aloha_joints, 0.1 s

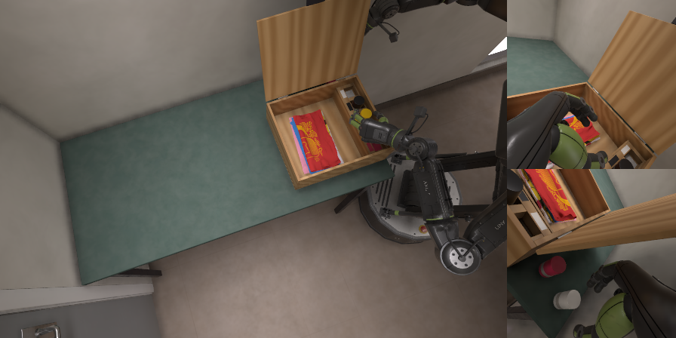R joints 68 43 -73 79 71 -48 -22, 626 -220 136, 22 -18 -96, 63 78 0, 58, tips 15 10 124, 23 83 125, 6 83 125, -10 40 66, -22 39 60. L joints 47 57 -54 127 33 -50 110, 492 106 254, 25 -77 -59, -95 -31 1, 46, tips 15 -17 125, 24 -77 125, 6 -77 125, -10 -40 66, -21 -39 59. Torso joints 470. Base. Camera 648 696 1194, 13 -30 -95, -95 -32 -3
[0.812, 0.991, -0.945, 2.222, 0.578, -0.880, 1.912, 0.48, 0.015, -0.017, 0.125, 0.024, -0.077, 0.125, 0.006, -0.077, 0.125, -0.010, -0.040, 0.066, -0.021, -0.039, 0.059, 1.185, 0.748, -1.270, 1.372, 1.236, -0.844, -0.381, 0.60, 0.015, 0.010, 0.124, 0.023, 0.083, 0.125, 0.006, 0.083, 0.125, -0.010, 0.040, 0.066, -0.022, 0.039, 0.060, 0.470, 0.000, 0.000, 0.000]

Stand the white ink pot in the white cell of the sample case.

[0.812, 0.991, -0.945, 2.223, 0.577, -0.880, 1.912, 0.47, 0.015, -0.017, 0.124, 0.024, -0.077, 0.125, 0.006, -0.077, 0.126, -0.010, -0.040, 0.066, -0.021, -0.040, 0.059, 1.169, 0.672, -1.272, 1.249, 1.245, -0.787, -0.489, 0.61, 0.015, 0.010, 0.124, 0.024, 0.083, 0.125, 0.006, 0.083, 0.125, -0.010, 0.040, 0.066, -0.021, 0.039, 0.059, 0.470, 0.000, 0.000, 0.000]
